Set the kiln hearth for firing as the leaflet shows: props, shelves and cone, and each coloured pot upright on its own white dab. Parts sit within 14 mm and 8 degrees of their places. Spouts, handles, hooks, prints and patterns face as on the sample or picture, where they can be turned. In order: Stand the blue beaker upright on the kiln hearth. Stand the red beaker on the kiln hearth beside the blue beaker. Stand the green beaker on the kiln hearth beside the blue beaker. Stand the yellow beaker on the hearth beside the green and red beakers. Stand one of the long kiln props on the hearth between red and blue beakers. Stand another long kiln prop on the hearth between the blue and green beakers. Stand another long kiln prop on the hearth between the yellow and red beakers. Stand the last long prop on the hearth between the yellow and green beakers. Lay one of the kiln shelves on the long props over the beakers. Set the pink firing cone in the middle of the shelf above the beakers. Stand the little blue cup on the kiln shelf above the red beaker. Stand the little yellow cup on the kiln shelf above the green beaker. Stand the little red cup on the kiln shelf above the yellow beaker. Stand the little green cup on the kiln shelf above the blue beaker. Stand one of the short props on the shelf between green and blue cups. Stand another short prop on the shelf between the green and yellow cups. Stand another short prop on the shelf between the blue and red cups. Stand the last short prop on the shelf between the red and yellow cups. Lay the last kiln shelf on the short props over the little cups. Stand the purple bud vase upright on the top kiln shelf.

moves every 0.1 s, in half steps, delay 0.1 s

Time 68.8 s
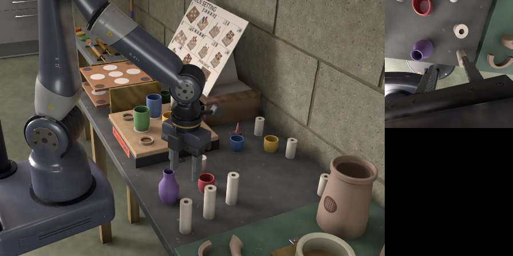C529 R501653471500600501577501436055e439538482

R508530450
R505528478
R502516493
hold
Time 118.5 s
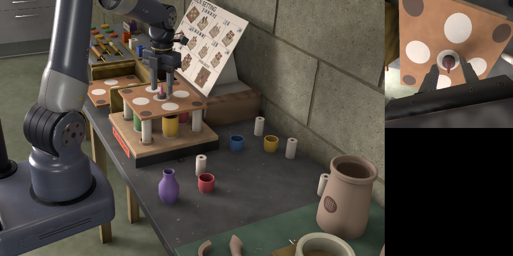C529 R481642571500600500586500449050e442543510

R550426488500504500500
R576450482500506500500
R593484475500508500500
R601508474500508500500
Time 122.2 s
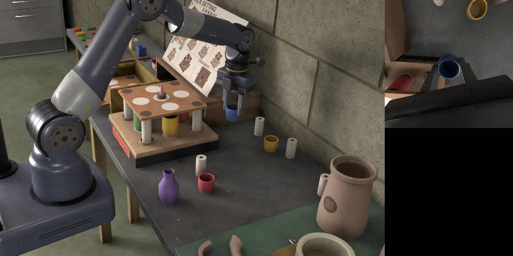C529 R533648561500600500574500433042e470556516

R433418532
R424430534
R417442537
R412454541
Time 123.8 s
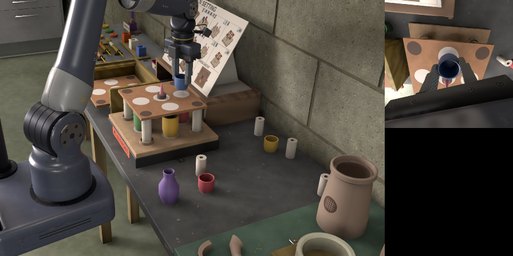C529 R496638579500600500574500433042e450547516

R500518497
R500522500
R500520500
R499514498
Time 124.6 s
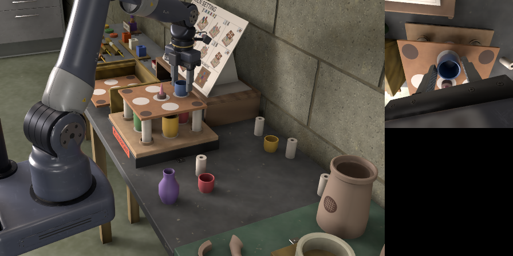C529 R496644579500600500574500433060e451548518

hold
hold
R499480498
R502460499
R511440494500502500500
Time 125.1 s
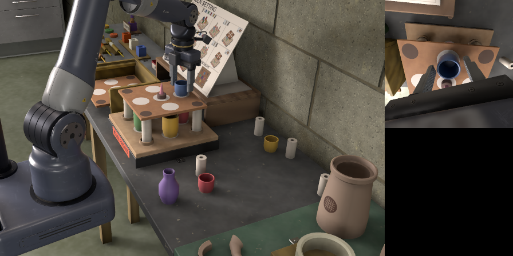C529 R496643579500600500574500433060e451548518

R525430490500506500508
R549444483500512500500
R572468477500516500500
R588498475500518500500
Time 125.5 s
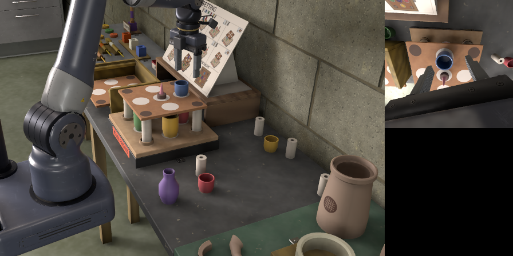C529 R504629577500600500570500428068e453548515

R592518471500520500500
R592532471500522500500
R591540472500522500500
R587546473499522498500
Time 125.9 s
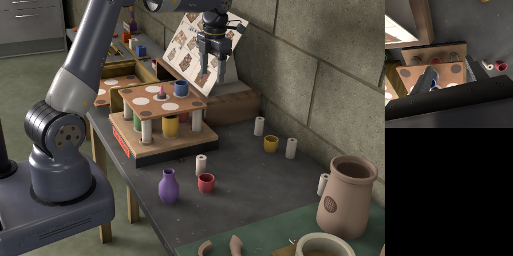C529 R522633572499600500559500419068e462552517

R585550474500522497500
R582552474502522499500
R582556474500522500500
R578556475500520500500
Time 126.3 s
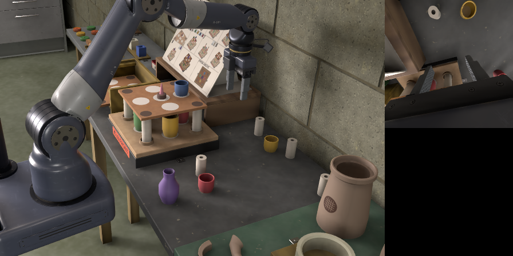C529 R540644566499600500545500411068e475561519

R578560475500520497500
R576562476500522497500
R570564479500520500500
R557562482500514500500
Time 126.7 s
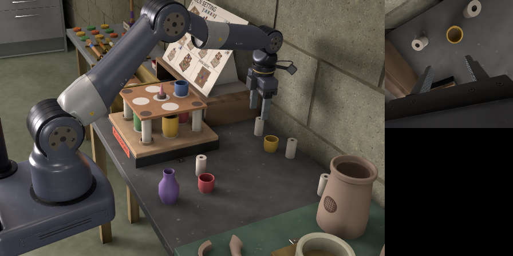C529 R558657561500600500530500405068e489574520

R543556486
R524542491500502497500
R509528495
R502512499
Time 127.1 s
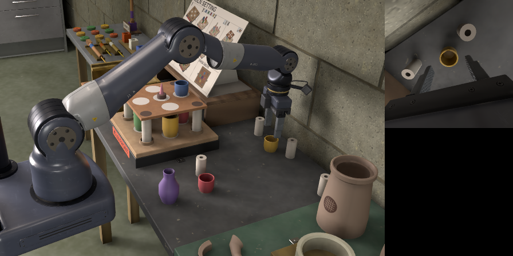C529 R568669558499600500524500403068e497586521

hold
R497498500
hold
R499500498
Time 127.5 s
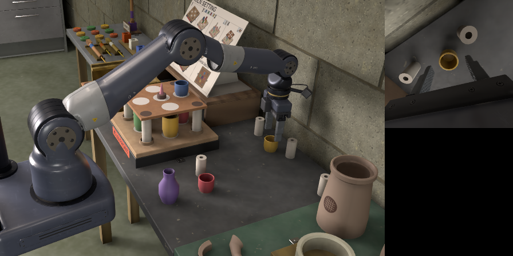C529 R568671558500600500524500403068e497587521

R497508500
R497520500
R497530500
R499536498500500500470
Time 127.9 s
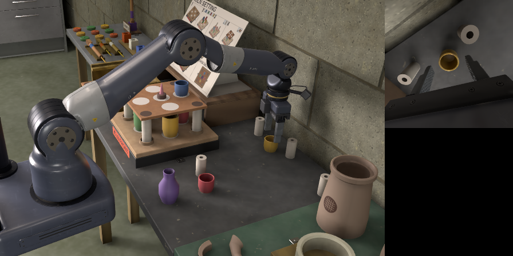C529 R568673558500600500524500403068e497587521

R499528498
R499516498
R499506498
hold
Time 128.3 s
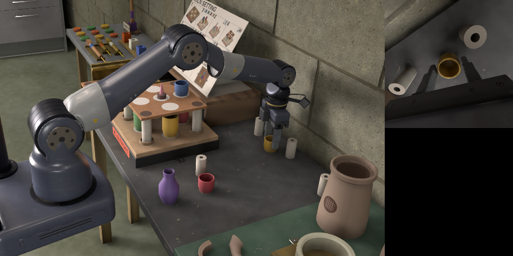C529 R568680558500600500524500403047e498590522

hold
hold
R499500498500500500495
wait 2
R497478500
R494454499
R482426500
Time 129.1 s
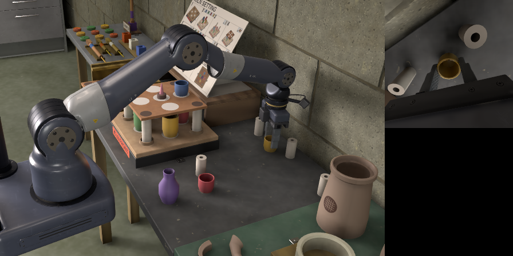C529 R568679558500600500524500403041e498589522

R464412501
R446406503
R432414502
R420422501
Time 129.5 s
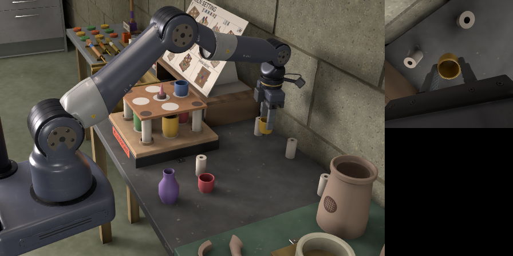C529 R559659559500600500524500403041e487571519

R414432503
R410438504
R406442505
R404446503
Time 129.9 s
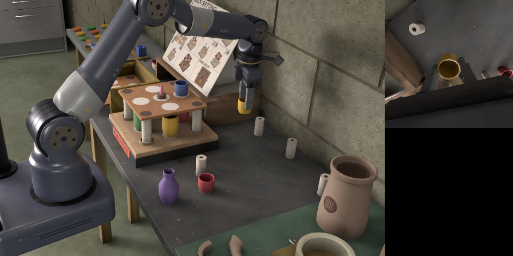C529 R542646560500600500524500403041e475560516

R402450503
R399454503
R397456504
R397460504
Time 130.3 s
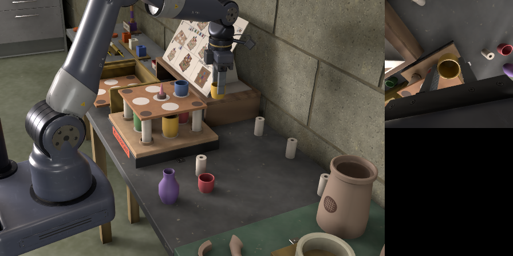C529 R521635561501600500524500403041e459548511

R397464504
R394468504
R394474504
R394480504
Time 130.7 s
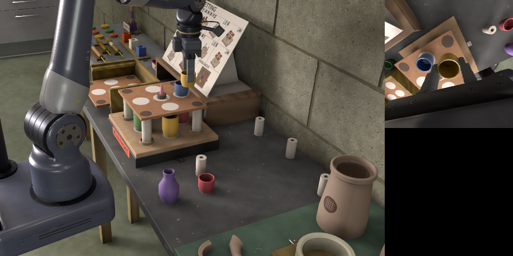C529 R498628562501600500524500403041e444542504

R394488504
R399504506
R409522505
R436544504
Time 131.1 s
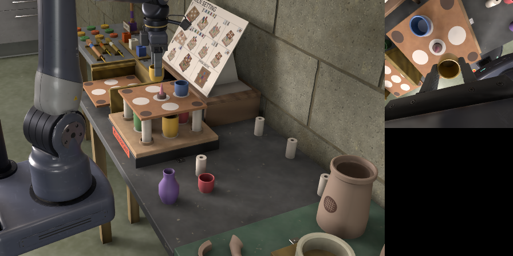C529 R475626563501600500524499403041e433539496

R466556499
R487552500
R497534500
R500516500
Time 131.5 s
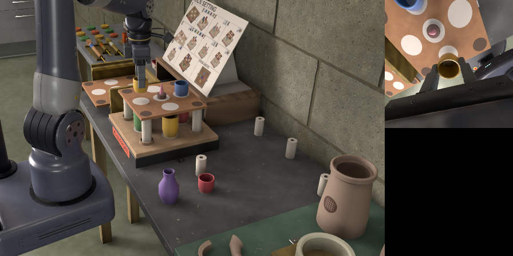C529 R466636564500600500524500403041e432539497

hold
hold
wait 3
R503500497
hold
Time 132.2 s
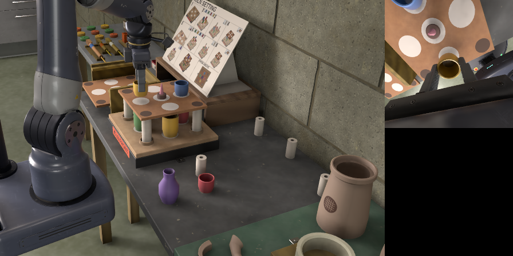C529 R466638564500600500524500403041e433539498

hold
hold
R499510498
R497520497
R500522497
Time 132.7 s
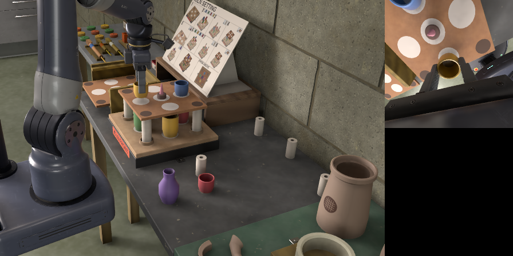C529 R466641564500600500524500403041e433539499

R502520499
R502516499
R500510497502502499518
hold
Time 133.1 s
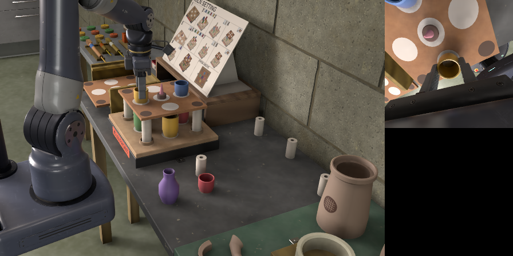C529 R466644564500600500523500403041e434539501

R499502498500500500500
R500500500
hold
hold
R500478497
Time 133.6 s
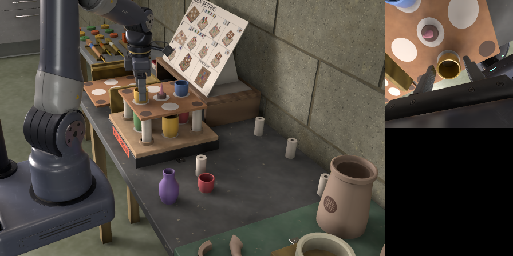C529 R466645564500600500523500403059e434539501

R500456497
R503440495
R510436487500498500508
R529456466501494502500
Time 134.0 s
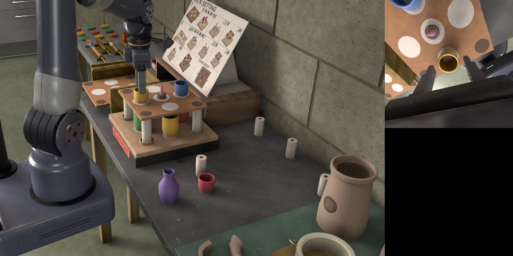C529 R466635563500600500523500403061e431538495

R548486442500490500500
R561510426500482500500
R565522421500476500500
R566530420500472500500
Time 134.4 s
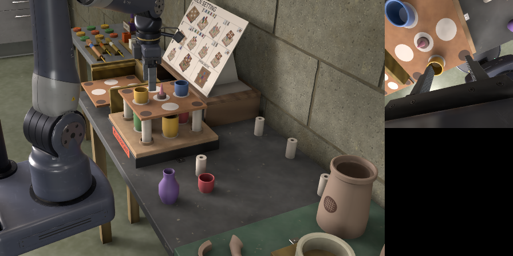C529 R475632553500600501531501405067e430538491

R566536420499472498500
R566540420499472498500
R565542421499472498500
R564544424499472498500
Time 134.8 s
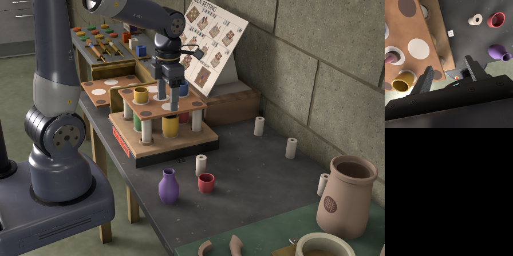C529 R491641533500600501552501415067e435538490

R563548425499474498500
R563550425499474498500
R561554426499472498500
R559558431499472498500
